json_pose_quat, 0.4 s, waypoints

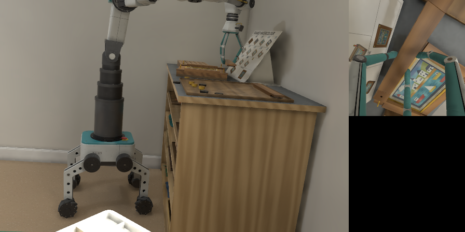R 573 -268 892, 0 0 -100, -96 27 0, 47, tips 0 -31 200, 24 16 199, -25 16 199. Base. Camera -105 -1951 1016, 24 94 -23, 97 -22 8
{"arm": {"position": [0.573, -0.268, 0.892], "rotation": [0.001, 0.605, -0.796, 0.001], "gripper": 0.047, "thumb": [0.000, -0.031, 0.200], "index": [0.024, 0.016, 0.199], "middle": [-0.025, 0.016, 0.199]}, "base": [0.000, 0.000, 0.000]}

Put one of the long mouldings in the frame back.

{"arm": {"position": [0.581, -0.175, 0.891], "rotation": [-0.001, 0.594, -0.804, 0.001], "gripper": 0.032, "thumb": [0.000, -0.011, 0.194], "index": [0.017, 0.003, 0.196], "middle": [-0.018, 0.003, 0.196]}}
